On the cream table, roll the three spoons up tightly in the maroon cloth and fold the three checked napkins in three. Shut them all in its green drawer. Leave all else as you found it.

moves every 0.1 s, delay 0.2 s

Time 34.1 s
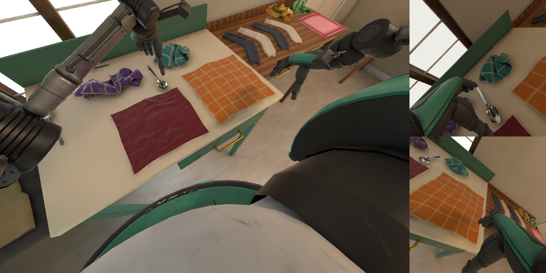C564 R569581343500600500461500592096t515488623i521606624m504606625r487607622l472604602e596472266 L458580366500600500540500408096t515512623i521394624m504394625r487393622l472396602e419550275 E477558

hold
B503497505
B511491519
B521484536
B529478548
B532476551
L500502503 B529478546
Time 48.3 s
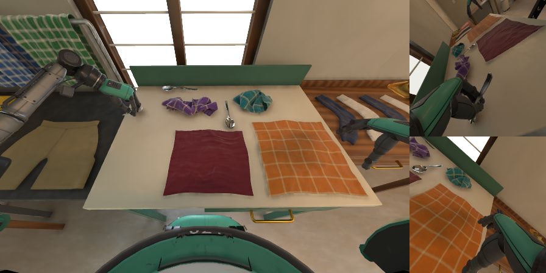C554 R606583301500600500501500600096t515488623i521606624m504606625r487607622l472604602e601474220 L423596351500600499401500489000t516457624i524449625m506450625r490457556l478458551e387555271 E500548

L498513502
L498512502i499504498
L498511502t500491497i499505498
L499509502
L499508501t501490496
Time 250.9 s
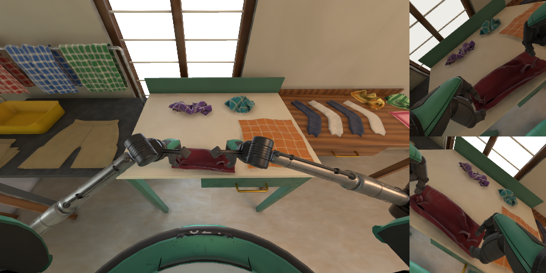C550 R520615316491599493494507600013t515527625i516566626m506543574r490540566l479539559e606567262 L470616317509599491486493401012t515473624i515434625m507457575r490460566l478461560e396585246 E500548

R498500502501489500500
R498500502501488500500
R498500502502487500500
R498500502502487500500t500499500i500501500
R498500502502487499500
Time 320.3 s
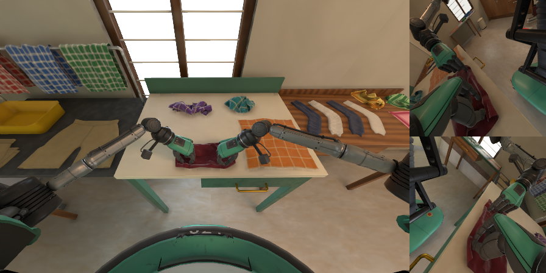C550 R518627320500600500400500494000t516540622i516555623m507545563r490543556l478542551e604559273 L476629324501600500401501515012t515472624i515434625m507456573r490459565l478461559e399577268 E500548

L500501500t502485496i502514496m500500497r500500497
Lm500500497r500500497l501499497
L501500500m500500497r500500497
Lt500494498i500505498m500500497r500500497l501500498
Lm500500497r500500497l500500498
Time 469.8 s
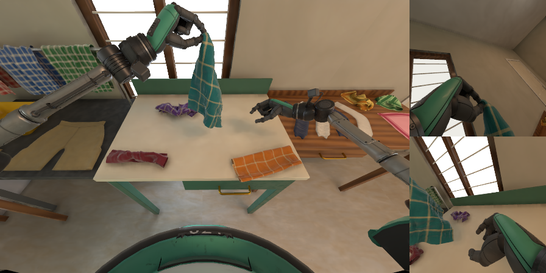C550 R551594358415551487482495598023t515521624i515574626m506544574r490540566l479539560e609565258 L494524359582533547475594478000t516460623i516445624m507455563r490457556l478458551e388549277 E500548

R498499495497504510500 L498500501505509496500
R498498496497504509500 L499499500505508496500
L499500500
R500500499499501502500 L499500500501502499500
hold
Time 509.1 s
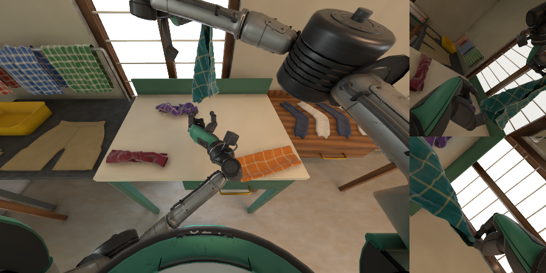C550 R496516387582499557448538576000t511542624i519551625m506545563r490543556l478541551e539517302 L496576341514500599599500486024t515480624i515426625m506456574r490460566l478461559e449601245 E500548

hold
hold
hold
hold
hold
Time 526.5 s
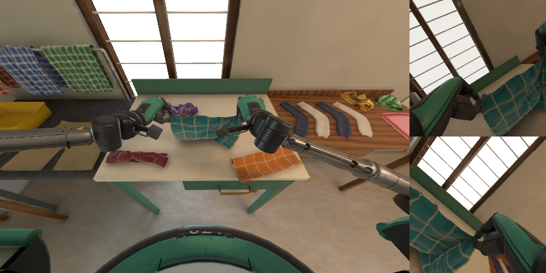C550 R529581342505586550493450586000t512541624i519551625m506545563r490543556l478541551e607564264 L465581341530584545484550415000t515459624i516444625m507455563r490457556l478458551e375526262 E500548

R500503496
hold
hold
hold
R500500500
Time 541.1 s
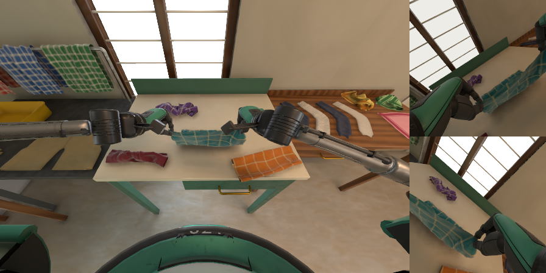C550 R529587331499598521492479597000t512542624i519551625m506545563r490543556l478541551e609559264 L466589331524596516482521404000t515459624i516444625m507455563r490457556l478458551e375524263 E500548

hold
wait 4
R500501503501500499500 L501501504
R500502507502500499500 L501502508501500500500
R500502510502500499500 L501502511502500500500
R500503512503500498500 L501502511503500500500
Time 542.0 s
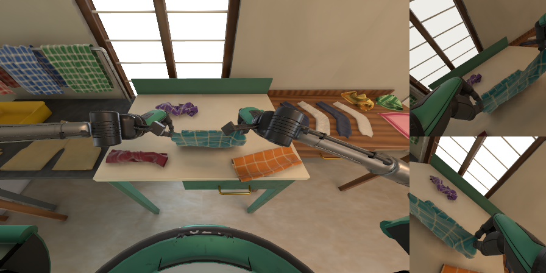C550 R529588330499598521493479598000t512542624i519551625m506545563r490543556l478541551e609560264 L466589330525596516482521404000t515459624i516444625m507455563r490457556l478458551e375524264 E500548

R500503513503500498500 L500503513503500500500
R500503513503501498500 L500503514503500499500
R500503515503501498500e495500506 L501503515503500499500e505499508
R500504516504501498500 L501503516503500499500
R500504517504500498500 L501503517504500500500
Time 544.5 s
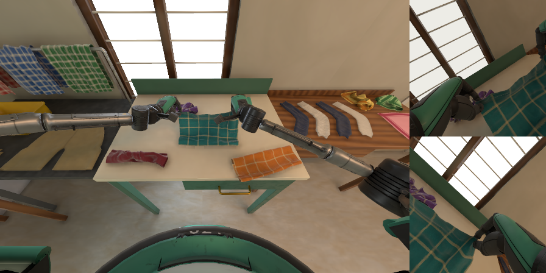C550 R530599370505588547492453588000t512541624i519551625m506545563r490543556l478541551e597567273 L468600371529587541483546413000t515459624i516444625m507455563r490457556l478458551e389535282 E500548

hold
hold
hold
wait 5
R500503498501500500500 L500502498
R501505496 L500504497501500499500
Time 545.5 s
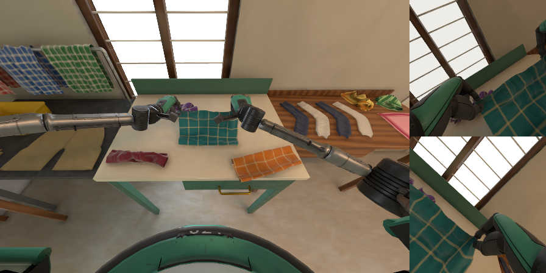C550 R530599371505588547493453588000t512541624i519551625m506545563r490543556l478541551e597568273 L467600372529586541483547413000t515459624i516444625m507455563r490457556l478458551e389536282 E500548

R501508495502500500500 L500506495502500499500
R501508495 L500507494
R500509493502501501500 L501508493502499500500e499506498
R500509492502501501500 L501509493502499499500e499506498
R501510492503500500500 L501510492502500499500
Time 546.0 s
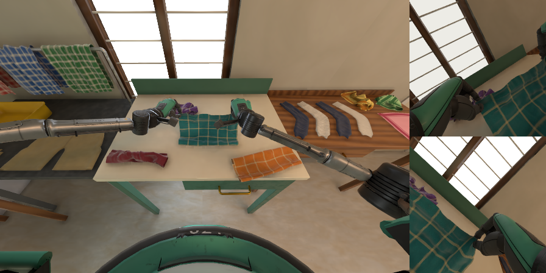C550 R530602369505587549493451587000t512541624i519551625m506545563r490543556l478541551e597569272 L467603370529585543484549414000t515459624i516444625m507455563r490457556l478458551e388538281 E500548

R501511492502500500500 L500510491502500499500
R500511491502500500500 L500510490503500500500
R499511490502500500500 L499511490503500500500
R500511489503500500500 L499511489502500499500
R500512488503500500500 L500511489502500499500
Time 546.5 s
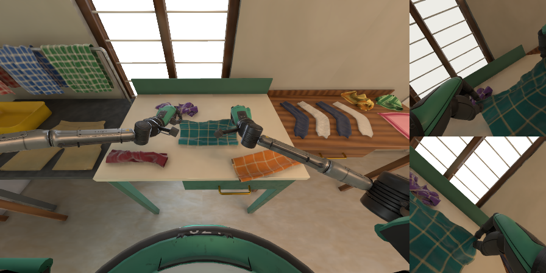C550 R530607365505585552494448585000t512541624i519551625m506545563r490543556l478541551e598572268 L468607366530583546485552416000t515459624i516444625m507455563r490457556l478458551e387542279 E500548

R500511488503500500500 L500511488503500500500
R500511488503500501500 L500512488503500500500
R500511488503500501500 L500512488503500499500
R500512488503500500500 L500511488503500499500
R500512488503500500500e501502493 L500511488503500499500
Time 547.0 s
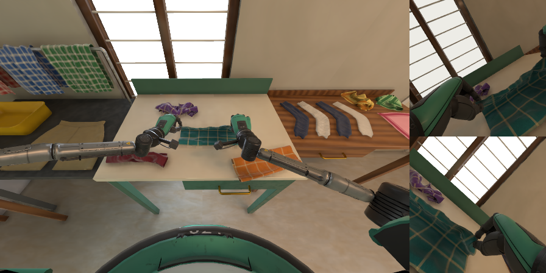C550 R530613359504582557494443582000t512541624i519550625m506545563r490543556l478541551e599575263 L467614360530581550485556419000t515459624i516444625m507455563r490457556l478458551e386548276 E500548

R500511488503500500500 L500511489503500499500
R500510489503500500500 L500511489503500500500
R500511489503500500500 L500510489503500500500
R500509490503500501500 L500509490503500499500e501505499
R500508491 L500508491503500499500
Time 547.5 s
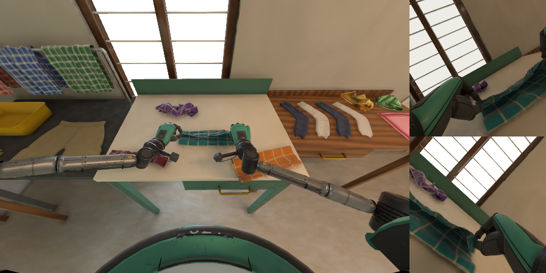C550 R530619354504579561494439579000t512541624i519550625m506545563r490543556l478541551e600577259 L467620354531578555486561422000t515459624i516444625m507455563r490457556l478458551e386553273 E500548

R500508492502500500500 L500508492
R500507493 L500507493501500500500
R499507493501500500500 L500507493
R499506494501500500500 L500506494501500500500
R500504497
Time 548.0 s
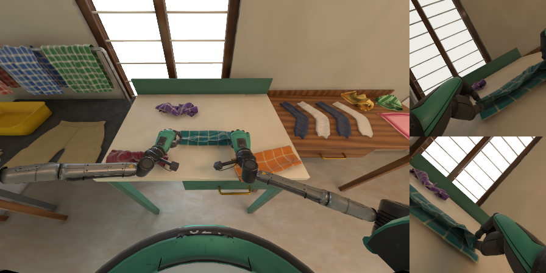C550 R530623350504577564494436577000t512541624i519550625m506545563r490543556l478541551e600579256 L467623350532575557486564424000t515459624i516444625m507455563r490457556l478458551e386555272 E500548

L500502499
hold
hold
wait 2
R500501497502500500500 L500500498502500500500
R501502495503500500500 L500501497503500500500
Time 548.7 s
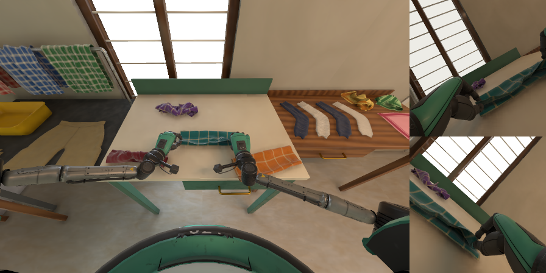C550 R530624348504576565494436576000t512541624i519550625m506545563r490543556l478541551e599579255 L467625349532575558486564425000t515459624i516444625m507455563r490457556l478458551e386556272 E500548

R501503494504500501500 L500502497504500499500
R501502495504500501500 L499502497504500499500
R501503494504500500500 L499503497504501499500
R500503494504500500500 L499503497504501500500
hold
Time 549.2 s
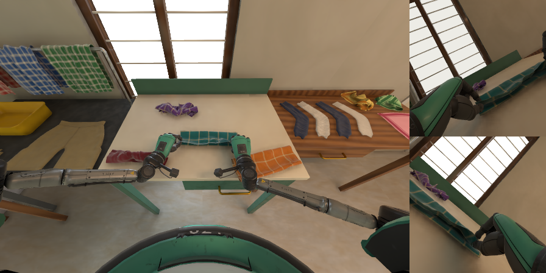C550 R531625347503573568495432573000t512541624i519550625m506545563r490543556l478541551e599580253 L467625348533572562487568428000t515459624i516444625m507455563r490457556l478458551e387558271 E500548

hold
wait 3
R501499501 L500499500t501490496
R501498502t504509497i499492497m500499503r499499502l500499501 L500498502500499500500t501494498i501506498m500500502r500502502l500501501
R501497503t504498499i498503500m500498507r500499503l501498505 L499497503t500503500i500499500m500501506r500501504l501502506
R500496503t504499500i498504500m500500508r500498509l501497506 L500497503t500506500i500498500m500501506r500502509
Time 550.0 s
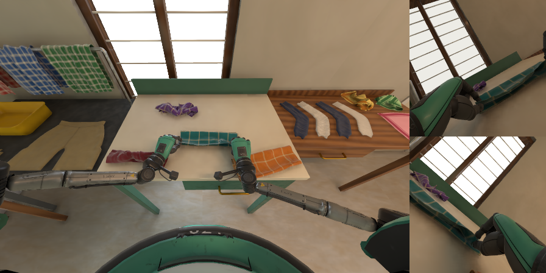C550 R531626345503571571495429571000t512541624i519550625m506545563r490543556l478541551e599581252 L467626347533569564486570430000t515459624i516444625m507455563r490457556l478458551e387559271 E500548

R500496504t506493500i499510500m500501507r500498505l501499507 L500497503t500512500i499491500m500501508r500501505
R500496503t504497500i499506500m500500505r500499503 L500497503500500499500t500506501i499496501
R500497503t501493500i499509500r500500502 L499497503t500507500i499493500m500501504r500500502l500500502
R500497502t499490500i499510500r500500502l500500501 L499497502t500506500i499494500m499500502
Rr500500502
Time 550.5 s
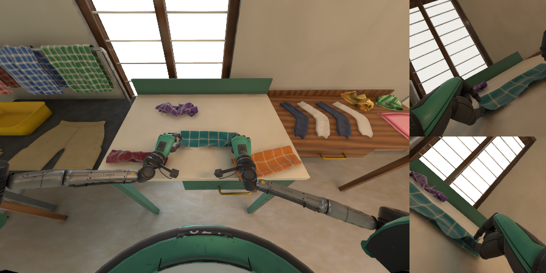C550 R531624347503570571495429571000t516536624i516558625m507544573r490541563l479539558e599580253 L467625349533569564487570430005t515468624i516438625m507456572r490459563l479460557e387558271 E500548

Rr500500502 Li500497500r500500502l500500501
Rt500498500
Lr500501501
Ll501501501
hold
R500500499t500499500i500501500 Lt500501500i499498500
R500500493 L501499494501500500500
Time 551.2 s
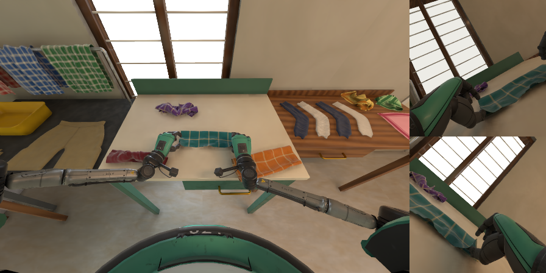C550 R531624348503571571495429571014t515526624i515568625m507543574r490541566l479539559e599580253 L467624349533569564488571430014t515474624i515433625m506456574r490460566l479461560e387558271 E500548

R500500486i500502500 L501499487t500502500i500498500
R500499482t500499500 L500499482
R500497483e506496495 L500497482499500501500
R500490485497500500500e509492497 L500490484497500501500
R500481488494500499500e511489499 L500482487494500501500
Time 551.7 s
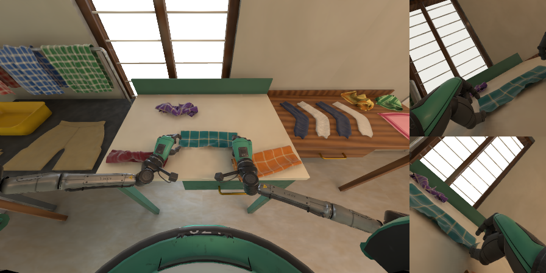C550 R531624342503571571495429571016t515525624i515569625m507543574r490541566l479539559e601580251 L467624344533569565488571431017t515476624i515431625m506456574r490460566l479461560e386558269 E500548

R500476493491500499500e511488502 L500476492491500502500
R500474499490500499500e509487506 L500474497490500502500e489478496
R500474504489500499500 L501474501489501502500e491477498
R500475506489500499500 L501475504489501502500e493478500
R500477509489500499500 L500477507489500502500
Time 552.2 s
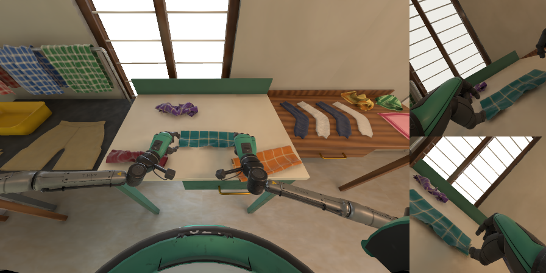C550 R531614338504579561494439579017t515525624i515570625m507543574r490541566l479539559e605575251 L467614339531577555486561422017t515476624i515431625m506456574r490460566l479461560e380551266 E500548

R500478511489500499500 L500478509489500502500
R500480512490500499500 L500480511490500502500
R500483511492500500500 L501484511492500501500
R500490507495500500500 L501491507495500501500
hold
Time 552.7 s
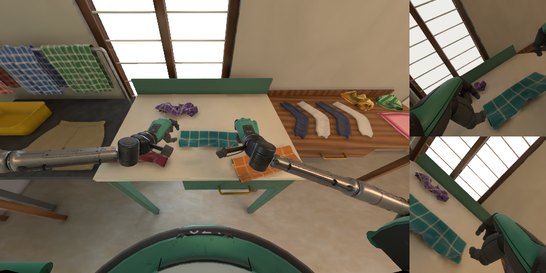C550 R531603342505589546493455589017t515525624i515570625m507543574r490541566l479539559e606570257 L467603343528587540484545412017t515476624i515431625m506456574r490460566l479461560e378541267 E500548

R500500500 L500499500
hold
hold
B505506500
B514515500
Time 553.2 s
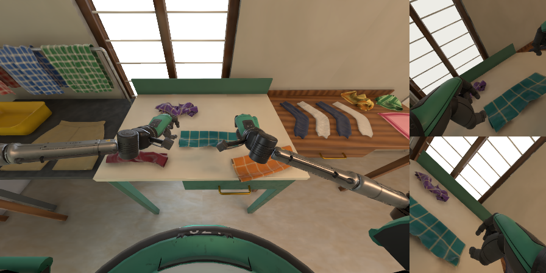C550 R531602343505590543493457590017t515525624i515570625m507543574r490541566l479539559e606569260 L467602344528589537483543411017t515476624i515431625m506456574r490460566l479461560e378539268 E500548

L498501501 B524526500
B532534500
B536539500
B536539499
B532535499
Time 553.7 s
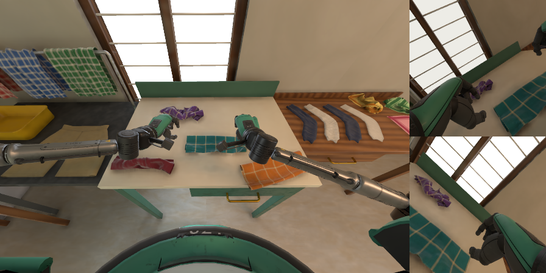C550 R531602343505590543493457590017t515525624i515570625m507543574r490541566l479539559e608569258 L467602344527589538483543411017t515476624i515431625m506456574r490460566l479461560e380539267 E500548

B526527500
B516517500
hold
hold
hold
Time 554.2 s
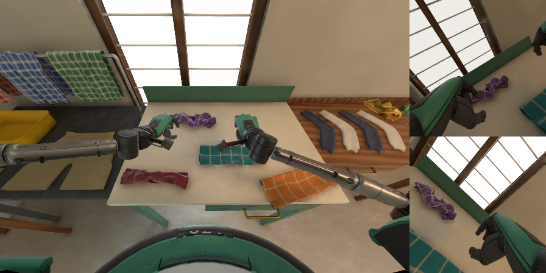C550 R531602343506590543493458590017t515525624i515570625m507543574r490541566l479539559e607569258 L467602344528589537483542411017t515476624i515431625m506456574r490460566l479461560e380539266 E500548

hold
hold
hold
hold
hold
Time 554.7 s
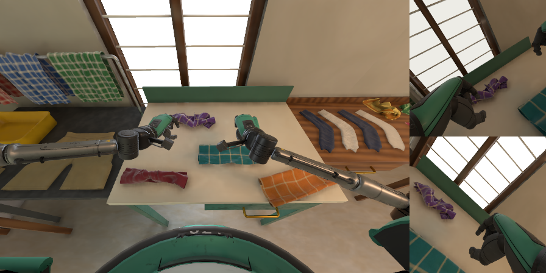C550 R531602343505590543493457590017t515525624i515570625m507543574r490541566l479539559e606569260 L467602344528589537483543411017t515476624i515431625m506456574r490460566l479461560e378539268 E500548

hold
hold
R500499500 L500499500
Re501505502 Le498504499
Re502509504 Le497507499
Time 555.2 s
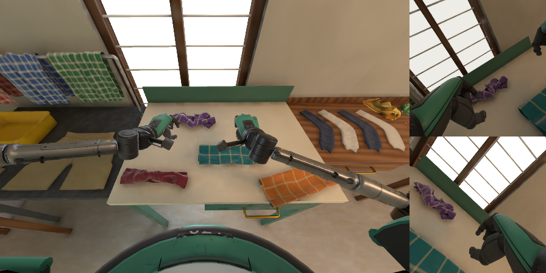C550 R531602343505590543493457590017t515525624i515570625m507543574r490541566l479539559e606569260 L467602344528589537483543411017t515476624i515431625m506456574r490460566l479461560e378539268 E500548

R500500500e502513505 L500500500e496510498
Re502513506 Le496510498
Re502514506 L500498500e496512498
R500499500e502516507 Le495514498
Re502517508 Le495514498
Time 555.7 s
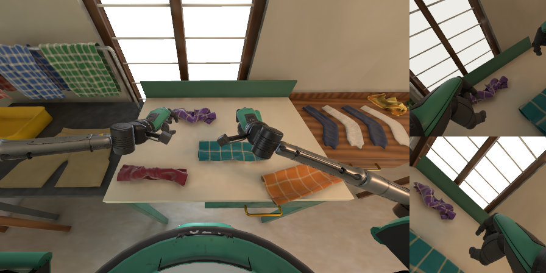C551 R531595341505590543493457590017t515525624i515570625m507543574r490541566l479539559e607566259 L467595342528589537483543411017t515476624i515431625m506456574r490460566l479461560e377536266 E500548

Re502518509 Le496515498
Re501517509 Le496515498
Re501516509 L500499500e496514499
R500499500e501514508 Le497512499
Re500512507 L500500500e498510500
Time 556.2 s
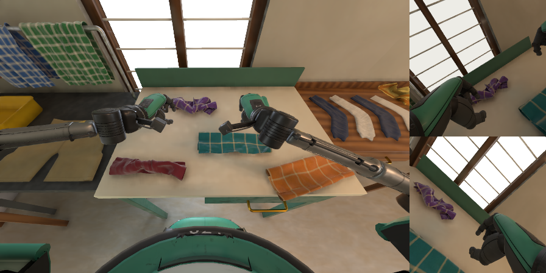C553 R531583338505590543493457590017t515525624i515570625m507543574r490541566l479539559e607563260 L467583338528589537483543411017t515476624i515431625m506456574r490460566l479461560e375531261 E500548

R500500500 L500500500e499507500
Le499505500
hold
hold
hold
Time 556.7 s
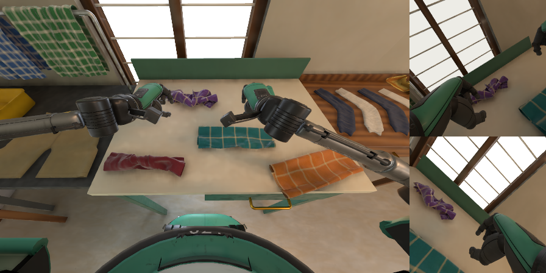C555 R531576335505590543492457590017t515525624i515570625m507543574r490541566l479539559e608562260 L467576336528589537483543411017t515476624i515431625m506456574r490460566l479461560e374529258 E500548

hold
R494501507499496501500 L494501506498503501500
R488500514498491502500 L487501512497506502500
R484500520497487503500 L480501518497508503500
R482501522497485503500 L479502520496509504500
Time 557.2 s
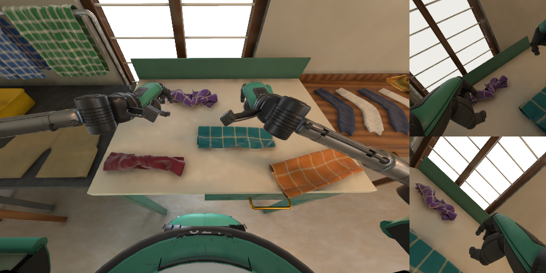C555 R529576337503590543490458590017t515525624i515570625m507543574r490541566l479539559e607562261 L465577338528589535481541411017t515476624i515431625m506456574r490460566l479461560e374529258 E500548

R480501525498484504500i500499500 L479501523496510504500
R478501527498483503500 L479501524496512505500
R476502529498482503500t500505499i500497499r500500499 L479502526496513506500t501495499i500504499m500500499r500500499l500500499
R475502529498481502500t500501500i500499500r500499500 L480503527497514506500t500499500i499501500m501500500r500499500l500499500
R474503530498481501500t500503500i500498500 L482505528497515507500t501497500i500502500r500500499
